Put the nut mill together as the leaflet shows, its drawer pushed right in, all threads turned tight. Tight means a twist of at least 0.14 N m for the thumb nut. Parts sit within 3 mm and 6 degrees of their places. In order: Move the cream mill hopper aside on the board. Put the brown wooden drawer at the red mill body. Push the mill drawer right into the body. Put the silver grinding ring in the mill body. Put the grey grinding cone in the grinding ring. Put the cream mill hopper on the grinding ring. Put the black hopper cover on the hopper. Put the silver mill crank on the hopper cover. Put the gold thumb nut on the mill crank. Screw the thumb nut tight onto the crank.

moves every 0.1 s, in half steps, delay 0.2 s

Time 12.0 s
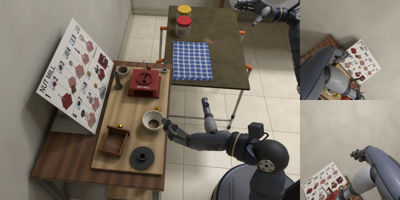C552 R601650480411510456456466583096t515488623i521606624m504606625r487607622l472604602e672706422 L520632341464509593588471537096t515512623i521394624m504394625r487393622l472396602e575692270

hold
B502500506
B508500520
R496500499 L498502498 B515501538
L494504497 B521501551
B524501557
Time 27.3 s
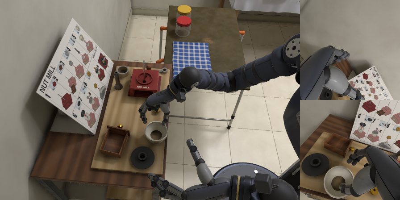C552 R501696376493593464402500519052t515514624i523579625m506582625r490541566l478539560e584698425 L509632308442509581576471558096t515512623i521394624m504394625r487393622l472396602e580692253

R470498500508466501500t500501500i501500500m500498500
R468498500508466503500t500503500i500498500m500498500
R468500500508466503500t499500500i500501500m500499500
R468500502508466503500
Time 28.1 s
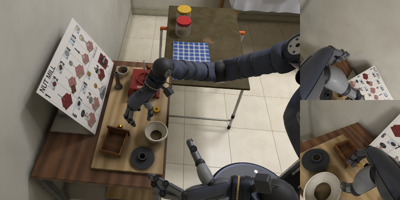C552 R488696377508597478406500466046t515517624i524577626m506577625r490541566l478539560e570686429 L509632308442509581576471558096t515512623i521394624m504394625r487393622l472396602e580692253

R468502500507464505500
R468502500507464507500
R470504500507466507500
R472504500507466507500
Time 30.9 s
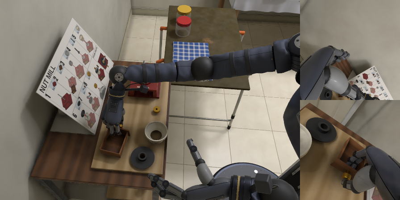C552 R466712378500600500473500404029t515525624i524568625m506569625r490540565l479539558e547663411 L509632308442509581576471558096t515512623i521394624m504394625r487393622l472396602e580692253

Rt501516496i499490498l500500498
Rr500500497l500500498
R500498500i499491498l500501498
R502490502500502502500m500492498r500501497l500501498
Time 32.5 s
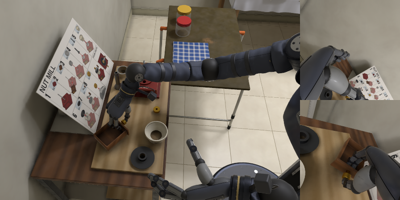C552 R469706381500600500427500432027t515526624i524568625m506568625r490542556l478541551e558677423 L509632308442509581576471558096t515512623i521394624m504394625r487393622l472396602e580692253

R509496505500538500500
R509496505500538500500
R509498507500538500500
R509498505500538502500
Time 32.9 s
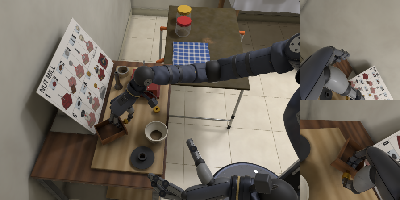C552 R471705382500600500410499456027t515526624i524568625m506568625r490542556l478541551e562681424 L509632308442509581576471558096t515512623i521394624m504394625r487393622l472396602e580692253

R511498505500538500500
R511496505500538500500
R509496505500538500500
R509498507502538500500
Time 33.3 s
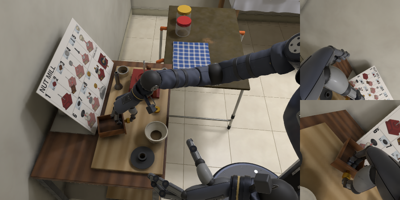C552 R473705383499600499401499484027t515526624i524568625m506568625r490542556l478541551e564684423 L509632308442509581576471558096t515512623i521394624m504394625r487393622l472396602e580692253

R509498507502538500500
R511498505500538500500
R511498505500538500500e496502484
R509498505500538500500
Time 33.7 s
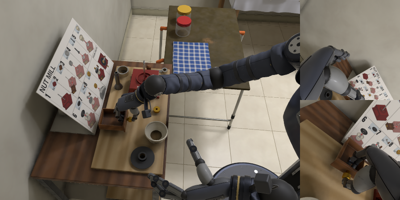C552 R475705385499600500401499514027t515526624i524568625m506568625r490542556l478541551e565686419 L509632308442509581576471558096t515512623i521394624m504394625r487393622l472396602e580692253

R509498507502538500500
R509498507502538500500
R509498505500538500500
R509500505500538500500
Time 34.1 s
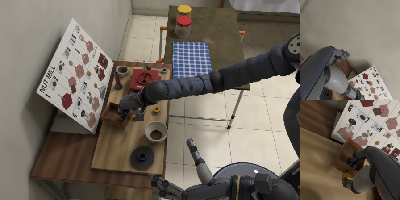C552 R477705386499600500409499542027t515526624i524568625m506568625r490542556l478541551e564687415 L509632308442509581576471558096t515512623i521394624m504394625r487393622l472396602e580692253

R509500505502538500500
R509500507502538500500
R509500507502538500500
R509500505500538500500
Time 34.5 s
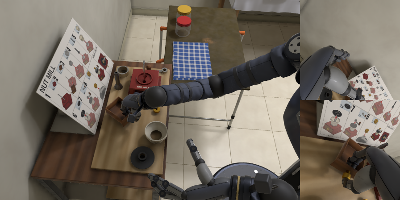C552 R479705388499600500426499567027t515526624i524568625m506568625r490542556l478541551e563687409 L509632308442509581576471558096t515512623i521394624m504394625r487393622l472396602e580692253

R509500505500538500500
R509502505502538500500
R509502505502538500500
R506500503500538500500e493494461
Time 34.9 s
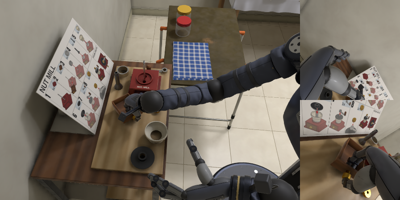C552 R481705389499600501448499586027t515526624i524568625m506568625r490542556l478541551e561687403 L509632308442509581576471558096t515512623i521394624m504394625r487393622l472396602e580692253

R504500503500538500500e499500434
R506502503502538500500e504498419
R508504503502538500500e502492423
R507502505502538500500e498482436
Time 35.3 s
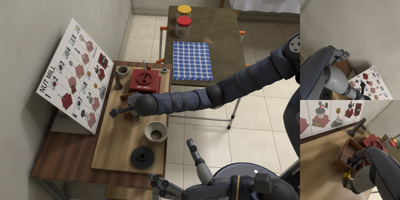C552 R482705390499600501475499597027t515526624i524568625m506568625r490542556l478541551e559686393 L509632308442509581576471558096t515512623i521394624m504394625r487393622l472396602e580692253

R505504505502536500500e493478446
R504504503502532500500e492476457
R504506503500528500500e492478467
R504508503500520500500
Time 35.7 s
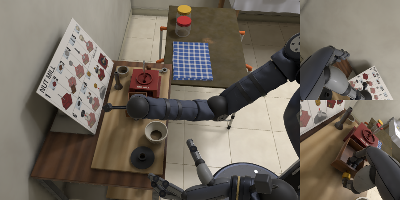C552 R484706391500600501504499600027t515526624i524568625m506568625r490542556l478541551e559682379 L509632308442509581576471558096t515512623i521394624m504394625r487393622l472396602e580692253

R504508503502512500500
R502506504
hold
hold
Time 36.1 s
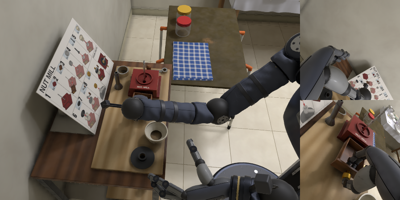C552 R485708392500600502520498598027t515526624i524568625m506568625r490542556l478541551e558679374 L509632308442509581576471558096t515512623i521394624m504394625r487393622l472396602e580692253

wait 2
R500498502
R500496502500498500500
R500496502
R501498504
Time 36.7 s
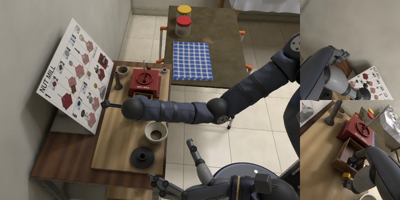C552 R485708392500600502520498598027t515526624i524568625m506568625r490542556l478541551e558679375 L509632308442509581576471558096t515512623i521394624m504394625r487393622l472396602e580691253

R501498508
R503500510
R503500510
R499500510
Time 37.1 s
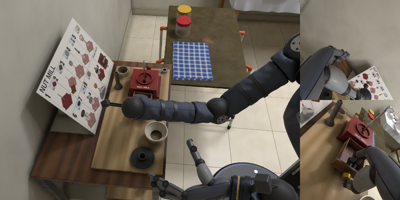C552 R485708393500600502519498598027t515526624i524568625m506568625r490542556l478541551e558680375 L509632308442509581576471558096t515512623i521394624m504394625r487393622l472396602e580691253

R497498510
R499498508
R501498508
R503500510
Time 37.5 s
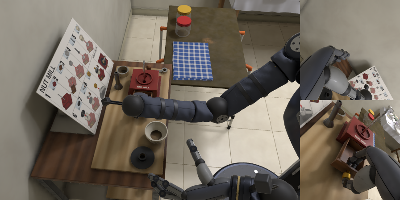C552 R485708395500600502519498598027t515526624i524568625m506568625r490542556l478541551e558680376 L509632308442509581576471558096t515512623i521394624m504394625r487393622l472396602e580691253

R503500510
hold
hold
Rt501516496i499492498m500491496r500501499
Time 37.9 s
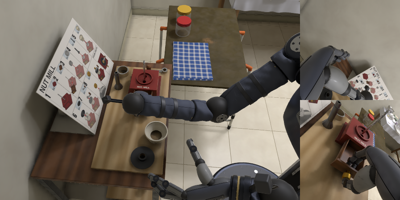C552 R485708397500600502519498598027t515526624i524568625m506568625r490542556l478541551e558681377 L509632308442509581576471558096t515512623i521394624m504394625r487393622l472396602e580691253

hold
hold
R503498508500498500500
R506498517500496498500
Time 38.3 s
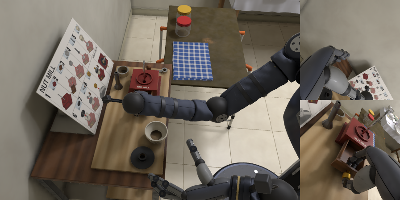C552 R485708397500600502519498598027t515526624i524568625m507568625r490543556l478541551e558681377 L509632308442509581576471558096t515512623i521394624m504394625r487393622l472396602e580691253

R507500525500496498500
R510500527500494500500
R510500527500494500500e509518525
R509500525502496500500e508516527
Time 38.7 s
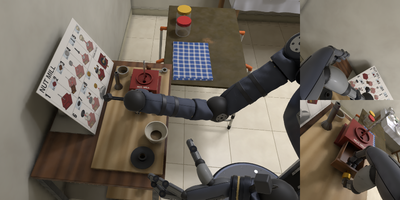C552 R486708401501600501517498599027t515526624i524568625m507568625r490543556l478541551e559682379 L509632308442509581576471558096t515512623i521394624m504394625r487393622l472396602e580691253

R507500523502496500500e507512521
R504500518500496500500e506510515
R503500510e503506510
hold
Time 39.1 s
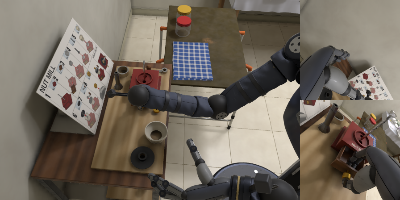C552 R488708406501600502513498599027t515526624i524568625m507568625r490543556l478541551e561686384 L509632308442509581576471558096t515512623i521394624m504394625r487393622l472396602e580692253

hold
R500500500t501512497i499494499m499494498
R500500500500498500500t500504499i500498499m500498499
Rt500499500i500501500m500501500
Rt500498500i500502500m500502500
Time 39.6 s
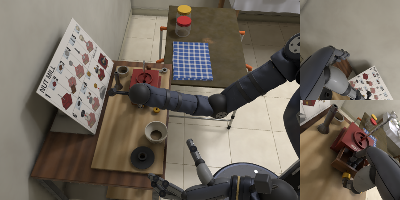C552 R488708407501600502512498599027t515526624i524568625m507568625r490543556l478541551e561687385 L509632308442509581576471558096t515512623i521394624m504394625r487393622l472396602e580692253

Rt500497500i500503500m500503500
Rt500496500i500504500m500504500
Rt500495500i500505500m500505500r500498504l500500503
R500498500r500499504l500499503
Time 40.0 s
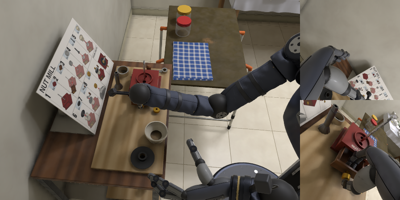C552 R488708407501600502511498599032t515523624i524570625m506570625r490543556l478541551e561687385 L509632308442509581576471558096t515512623i521394624m504394625r487393622l472396602e580692253

R500488500r500498507l501498506e497494490
R500476500l500499503e496490482
R500464498502498500500r500500503l500500503e493488479
R499458496502492498500t500505500i500496500m500496500r500500503l501499503e493488481
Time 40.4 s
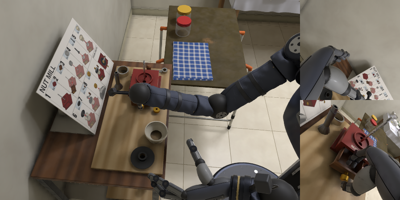C552 R488707407501600502511498599042t515518624i524575625m506575625r490541561l478540555e561686384 L509632308442509581576471558096t515512623i521394624m504394625r487393622l472396602e580692253

R497464494502482498500i500495500m500495500l501499503e498496496
R497478494503474496500t500505500i500495500m500495500e504506516
R498488496503468496500t500501500i500499500m500499500e506512528
R495490495503464496500t501504499i500497499m500498499e506514533
